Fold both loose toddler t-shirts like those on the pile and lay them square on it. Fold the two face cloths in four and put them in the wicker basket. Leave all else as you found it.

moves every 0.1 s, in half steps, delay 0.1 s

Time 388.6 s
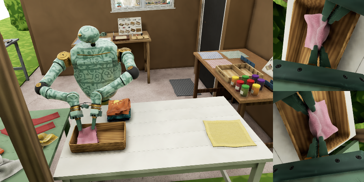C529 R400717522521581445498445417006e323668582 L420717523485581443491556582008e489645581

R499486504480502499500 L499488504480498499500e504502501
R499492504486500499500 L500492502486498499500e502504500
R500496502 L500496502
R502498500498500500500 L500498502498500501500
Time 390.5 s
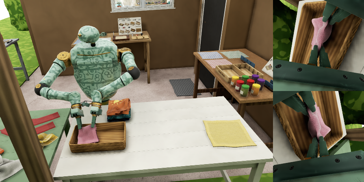C529 R400715523521573435497434425007e321671584 L420715524486572432490567574007e491645581

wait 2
R500504502506500501500 L501504502506500500500
R499508504512500501500 L501508502512500501500
R501510504516498500500 L499510504518500502500
R501510504520498501500 L501512504522502501500
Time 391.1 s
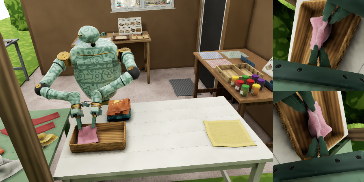C529 R400716523521576438497437422007e322670584 L420716524486575436490563577007e490645581

R499512504522498501500 L501514504523502499500
R500514506524498502500 L501514504523502499500
R500514506524498502500 L499514506524502502500
R501512504524498502500e514484487 L499514506524502502500
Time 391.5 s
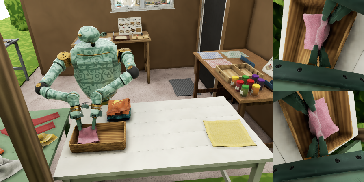C529 R400719524520585452499451413007e324668582 L420719524485585450491550586007e489644581

R499514504522498501500e516486487 L501516504524502502500
R499514504522498501500 L501514504524502502500
R501510504518498500500 L499510504518502500500
R499508504512498501500 L499506504512502501500
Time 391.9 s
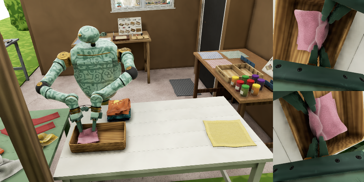C529 R400722524520593468501467406007e327665579 L420722525483593466492533594007e486645580

L499502504
R500500502502500500500 L500500502502500500500
hold
hold
